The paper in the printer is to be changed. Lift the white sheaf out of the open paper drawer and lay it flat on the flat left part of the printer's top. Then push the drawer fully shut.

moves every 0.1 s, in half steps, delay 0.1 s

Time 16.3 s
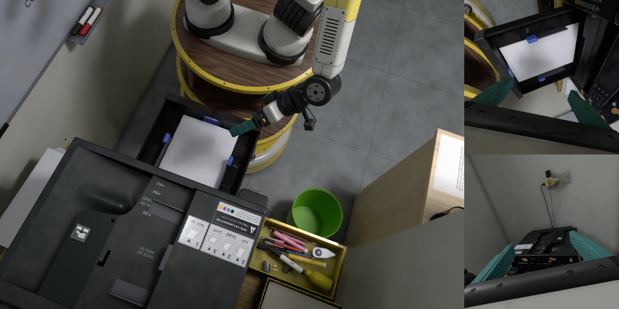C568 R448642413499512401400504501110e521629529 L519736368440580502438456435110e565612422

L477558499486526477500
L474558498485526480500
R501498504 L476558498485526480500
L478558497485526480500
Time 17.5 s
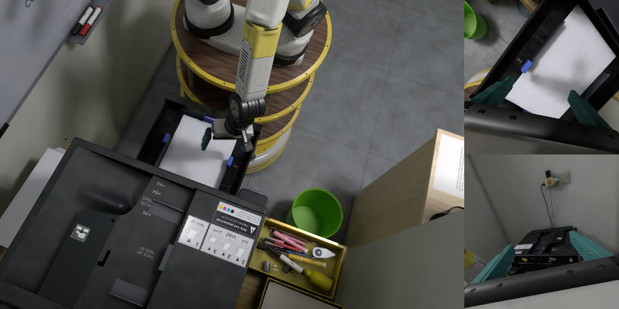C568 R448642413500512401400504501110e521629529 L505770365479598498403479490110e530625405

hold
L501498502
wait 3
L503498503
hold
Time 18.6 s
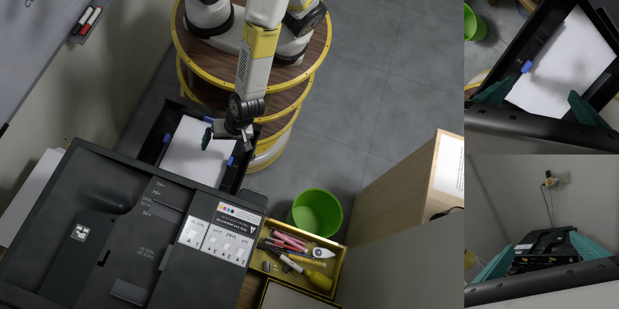C568 R448642413500512401400504501110e521629529 L505770365479598498403479490110e530625404

L499550517501500489500
L501564521502500487500e449542473
L499568522500500487500e448546471
L498562520501500489500
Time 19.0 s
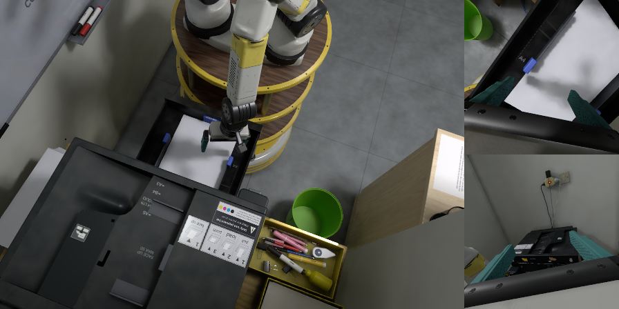C568 R448642413500512401400504501110e521629529 L505781368487599499401487490110e522631400

L499548515501502491500
L499532511500500494500
L500516506
hold
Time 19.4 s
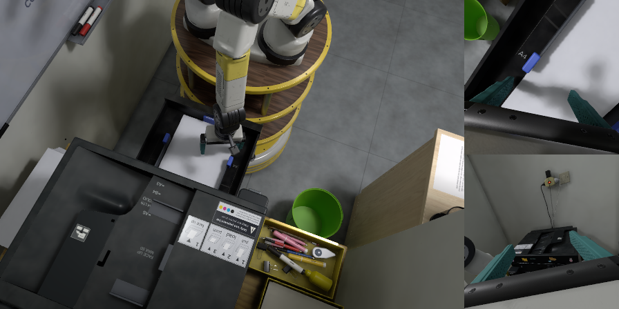C568 R448642413500512401400504501110e521629530 L505792371494600500401494490110e514639396

hold
hold
L503502501
L503506501
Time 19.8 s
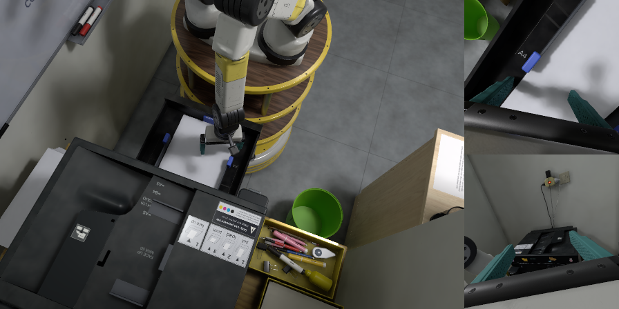C568 R448642413500512401400504501110e521629530 L505793371494600499401494490110e514640395

L501508502
L501508502
L503510501
L501510502
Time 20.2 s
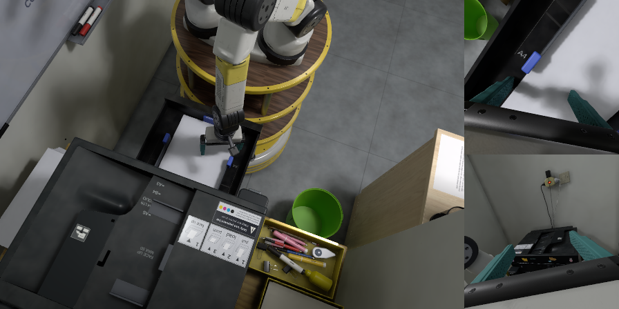C568 R448642413500512401400504501110e521629530 L505795371494600499401494490110e514641393

L500508500
L501498502
hold
hold
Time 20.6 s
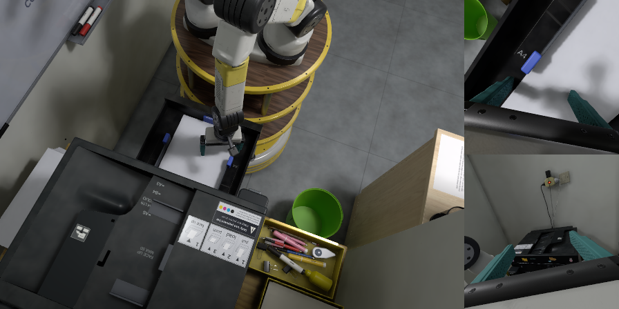C568 R448642413500512401400504501110e521629530 L505795372494600499401494490110e514642392

L502500499
hold
hold
L496500499500502500500
L492500501
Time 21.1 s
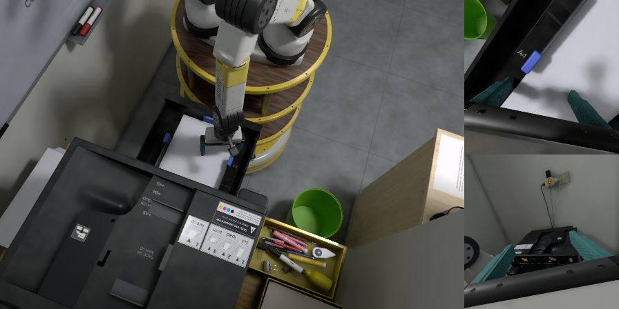C568 R448642413500512401400504501110e521629530 L505795371494600500401494490110e515642392

L484500503
L483498506
L485494505500500506500
L491488505503500514500
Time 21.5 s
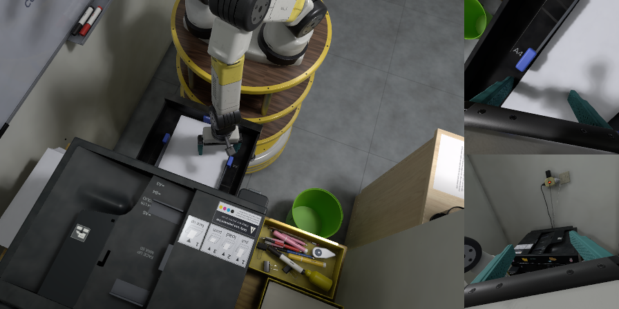C568 R448642413500512401400504501110e521629530 L502795372495600500401495491110e511642395

L495480504507500521500
L496472501510502528500
L498470501513502533500
L500470500514500535500
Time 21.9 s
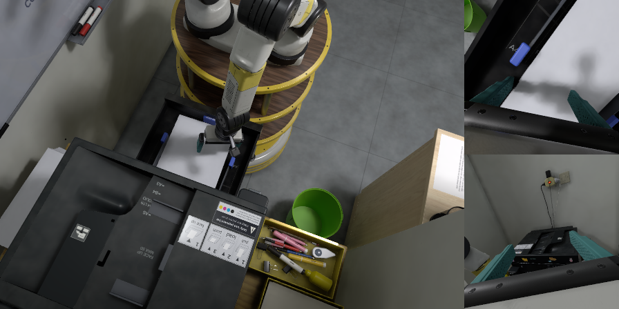C568 R448642413500512401400504501110e521629530 L501792373481598504402481491110e530640385

L501470502514500535500
L503470501512500536500
L503470501510500537500
L505472503510498537500
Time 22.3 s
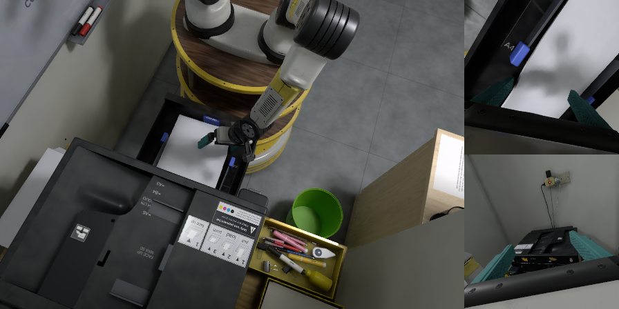C568 R448642413500512401400504501110e521629530 L501785372456589513410458488110e557642376

L505474503512498536500e574530481
L504476501512500536500e559532482
L504478501510500535500
L504480501508500531500
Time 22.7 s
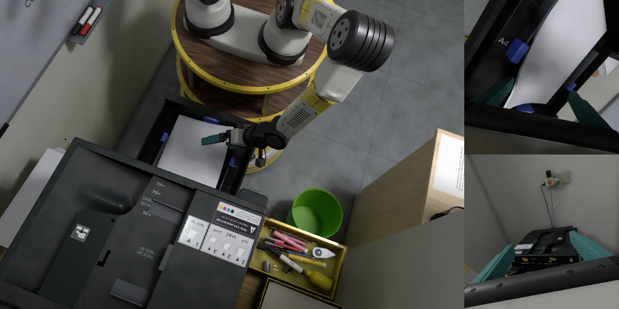C568 R448642413500512401400504501110e521629530 L502780372434573520425436483110e574647372

L501486502508500525500
L499492503506500517500
L494502506503500509500
L486510509502500506500
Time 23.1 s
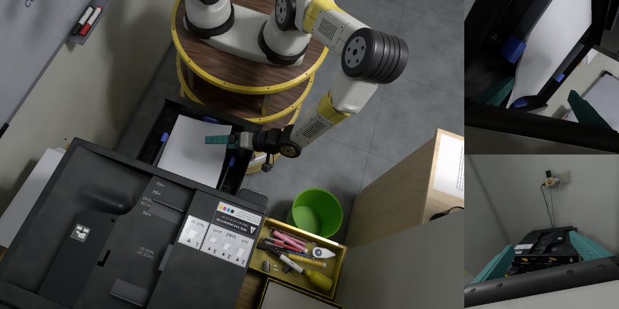C568 R448642413500512401400504501110e521629530 L502776372422558523438424480110e583654370

L484512508501500504500
L485510507501500504500
L489504506
hold
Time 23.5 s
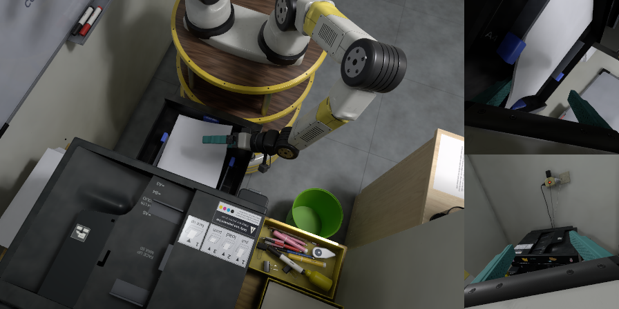C568 R448642413500512401400504501110e521629530 L499779373420555524440423479110e584659367

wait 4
L499500503
hold
hold
hold
L496498506493496504500
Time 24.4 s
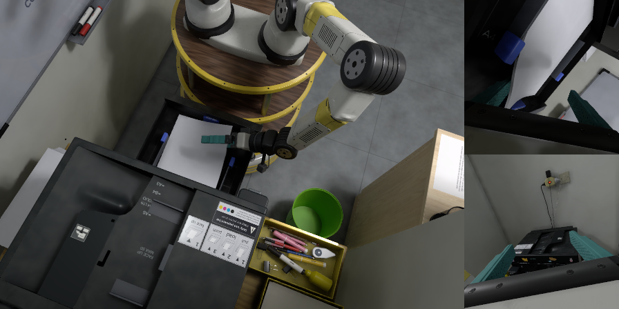C568 R448642413500512401400504501110e521629530 L499779374420555524441422479110e584660367

L492498509487490511500
L492496513480486515500
L491492516474484517500e585556507
L489488517472482518500
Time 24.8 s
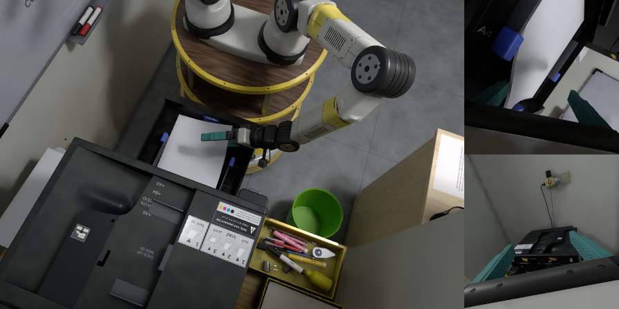C568 R448642413500512401400504501110e521629530 L497779375415551514447417483110e594665367

L491488516474484517500
L496488512477486514500
L499492509482490510500
L497496505491494505500
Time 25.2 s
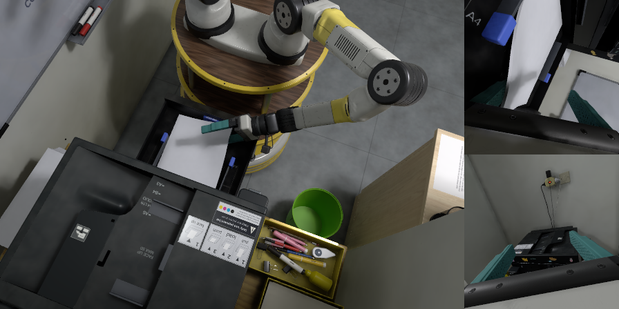C568 R448642413500512401400504501110e521629530 L496777378409541495459409493110e606676368

hold
L499498503
L501498502498500501460e507504502
L501498502498500501460
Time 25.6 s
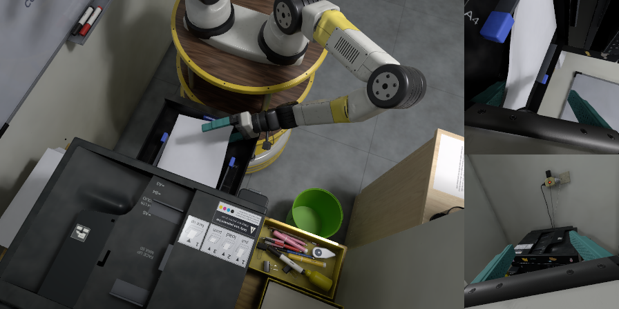C568 R448642413500512401400504501110e521629529 L496776378408539491461408496110e606679367

L499498503500500500460
L499498503500500500460
L499498503500500500460
L499498503500500500460
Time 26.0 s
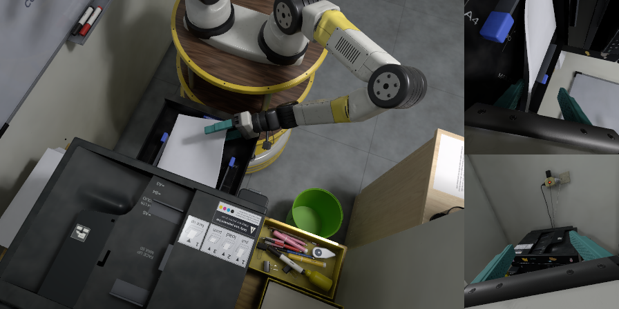C568 R448642413500512401400504501110e521629529 L496776378408539490461408496060e607679368

L499498503500502500461
hold
hold
hold
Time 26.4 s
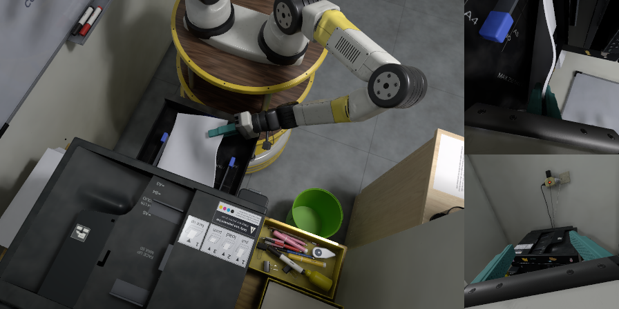C568 R448642413500512401400504501110e521629529 L496776378408539491461408496004e607679368

L500496500
L500482494
L501466485499500498500
L502444474501500496500
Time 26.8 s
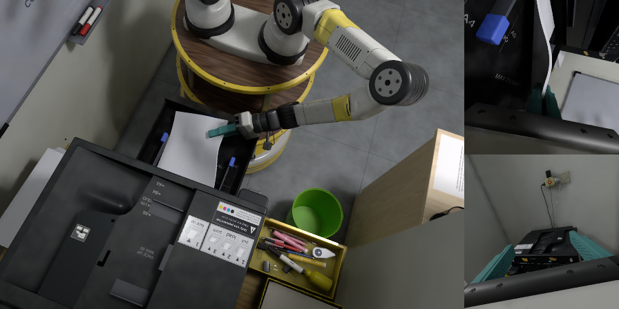C568 R448642413500512401400504501110e521629529 L496774377408539491461408496004e607677368

L505428465500500494500e498408545
L505418460500498494500
L507414459501498496500
L509412465499498496500
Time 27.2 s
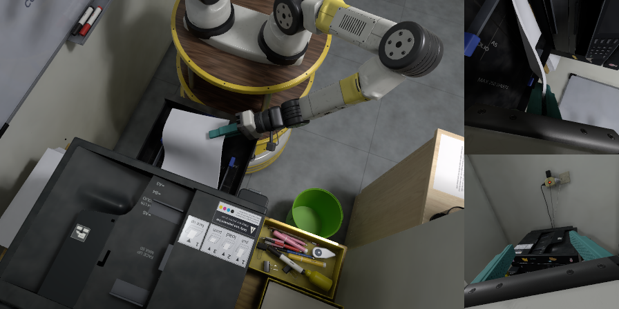C568 R448642413500512401400504501110e521629530 L497758369410543492457410495004e606657377

L511410471499498496500
L513402477499500496500
L516396484497500497500
L518392496
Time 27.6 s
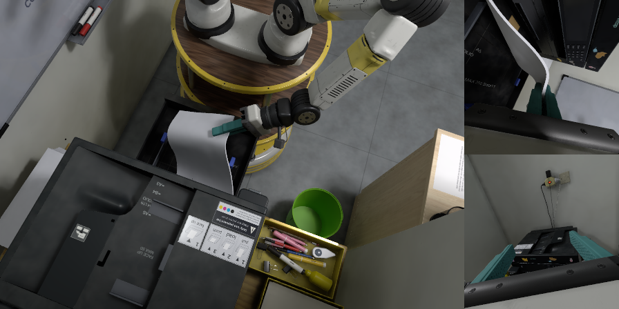C568 R448642413500512401400504501110e521629529 L499737363412546491454411496004e600635394

L520390502498500501500
L521390506
L520390508498502501500
L520390510
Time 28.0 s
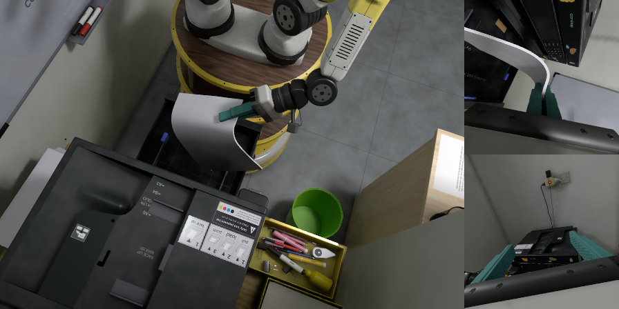C568 R448642413500512401400504501110e521629529 L504714363412547491453412497004e587616420

L522390507498502501500
L520390502497502503500
L520390497496502506500
L518390490496500506500e456494545
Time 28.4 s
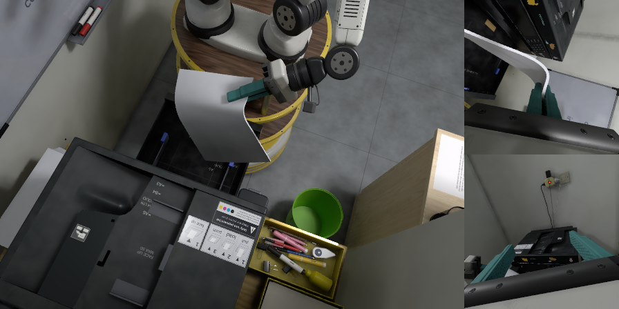C568 R448642413500512401400504501110e521629529 L508690364412547491453412499004e571609441

L517390482496500506500e468498530
L514390474494500508500e487500513
L514392466494500513500e502500499
L511394458492498515500
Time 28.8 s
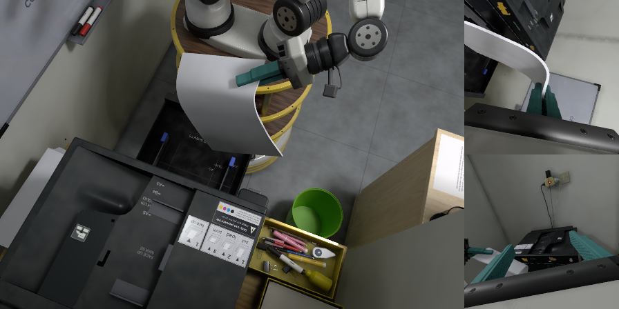C568 R448642413500512401400504501110e521629529 L512666359410543490457410502004e564608449

L511396452491498516500
L509400444491498516500
L505406435491496518500
L499418422491496518500
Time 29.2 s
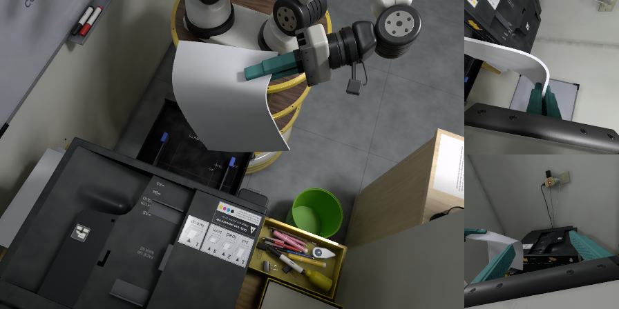C568 R448642413500512401400504501110e521629529 L514644347407533486466406506004e568608444

L492432414491496518500
L486450403492496515500
L480468397494496515500
L475484395494496513500
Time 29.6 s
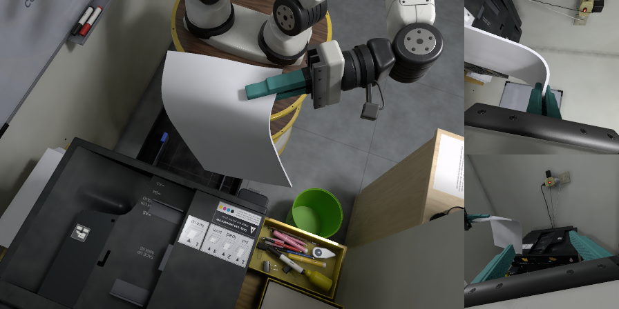C568 R448642413500512401400504501110e521629529 L512631327404523483475404510004e580612429

L471496396493496511500
L471502396495494510500e526556396
L472504398495494510500
L474504403495496510500
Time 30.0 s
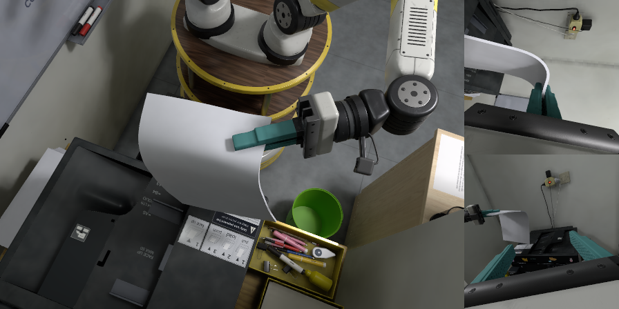C568 R448642413500512401400504501110e521629530 L506631303403516480482402512004e588623406

L472504410497496510500
L476502422496496508500
L479500433496496506500
L483500444496498506500
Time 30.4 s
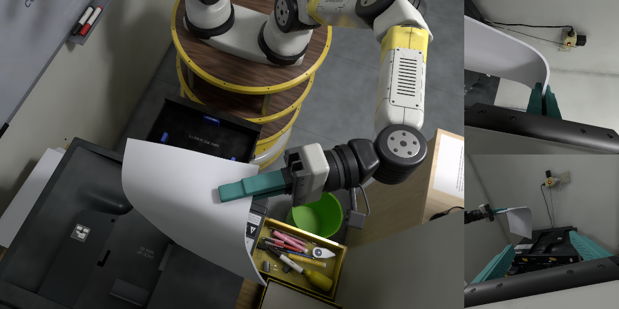C568 R448642413500512401400504501110e521629530 L501632284403511478486402514004e585635386

L485500456497498505500
L489500468497498505500
L492498477497498505500
L496498489
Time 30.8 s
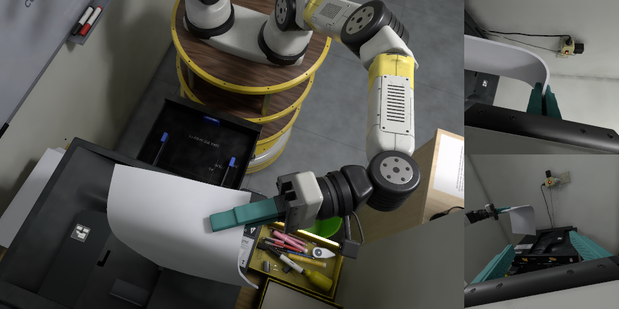C568 R448642413500512401400504501110e521629530 L498633274403508477488402515004e580644376

hold
hold
hold
hold
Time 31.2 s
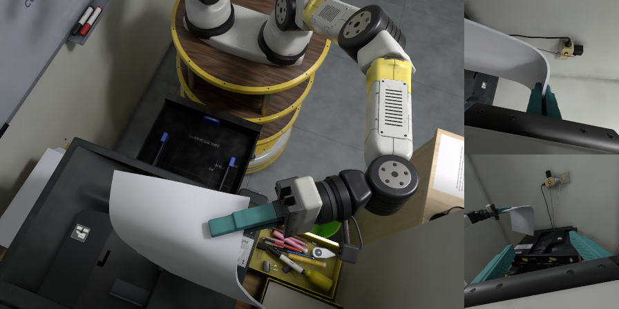C568 R448642413500512401400504501110e521629530 L498633273403507476489402515004e579646375

L499496503499500503500
hold
hold
hold
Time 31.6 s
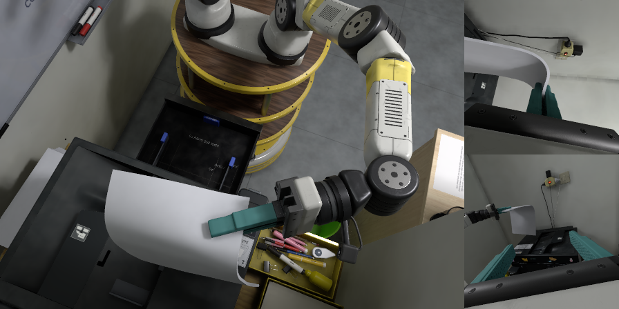C568 R448642413500512401400504501110e521629530 L498633273403507476489402515004e579646374

hold
hold
hold
hold
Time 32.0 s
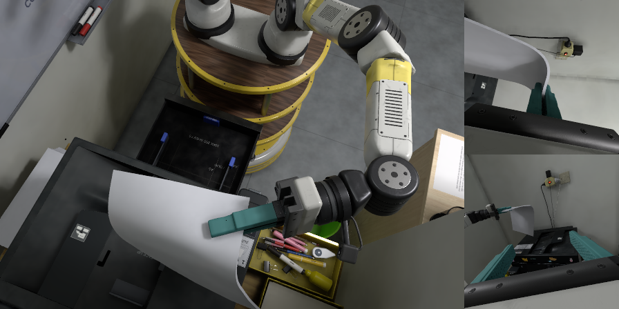C568 R448642413500512401400504501110e521629530 L498633273403507476489402515004e579646374

hold
hold
hold
hold
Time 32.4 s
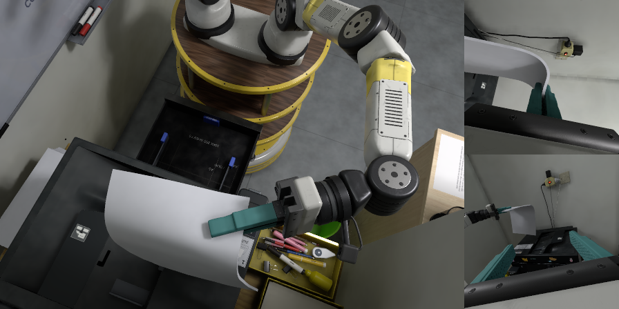C568 R448642413500512401400504501110e521629530 L498633273403507476489402515004e579646374

hold
hold
hold
hold
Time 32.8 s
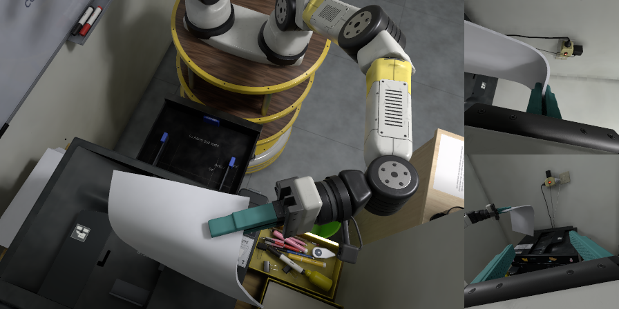C568 R448642413500512401400504501110e521629530 L498633273403507476489402515004e579646374

hold
hold
hold
hold
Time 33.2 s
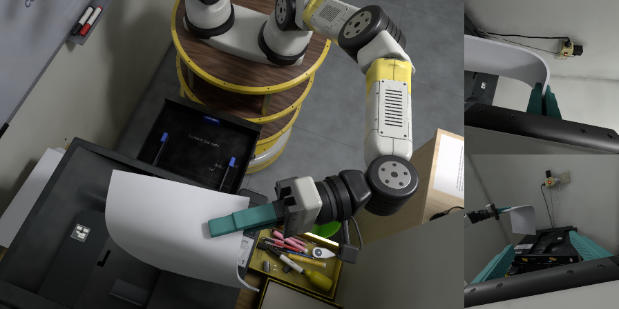C568 R448642413500512401400504501110e521629530 L498633273403507476489402515004e579646374

hold
hold
hold
hold
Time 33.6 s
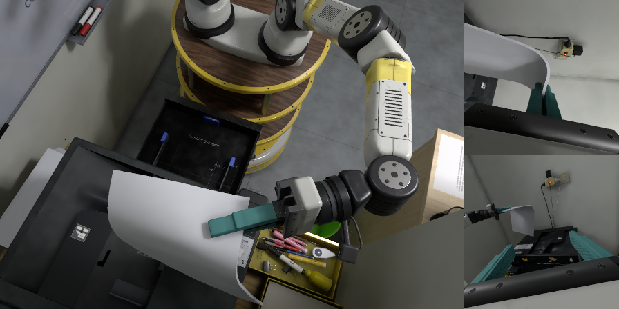C568 R448642413500512401400504501110e521629530 L498633273403507476489402515004e579646374

hold
hold
hold
hold
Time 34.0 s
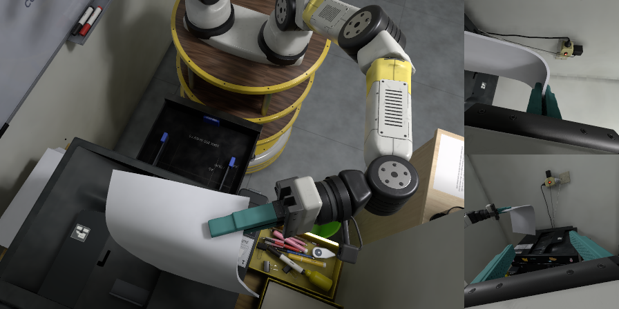C568 R448642413500512401400504501110e521629530 L498633273403507476489402515004e579646374

hold
hold
hold
hold
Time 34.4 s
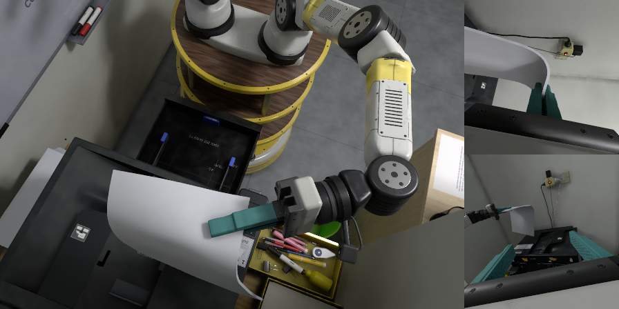C568 R448642413500512401400504501110e521629530 L498633273403507476489402515004e579646374

hold
hold
hold
hold
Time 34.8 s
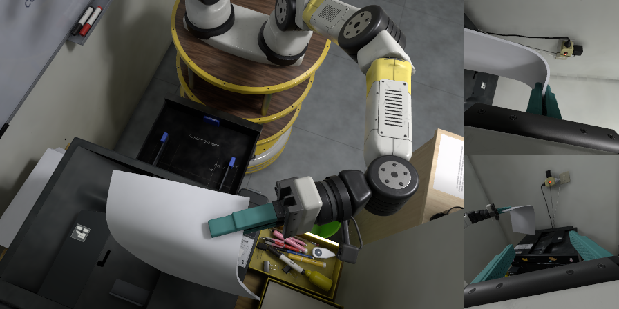C568 R448642413500512401400504501110e521629530 L498633273403507476489402515004e579646374

hold
hold
hold
hold
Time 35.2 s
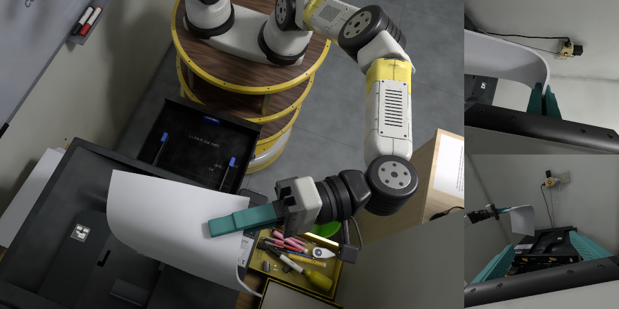C568 R448642413500512401400504501110e521629530 L498633273403507476489402515004e579646374

hold
hold
hold
hold
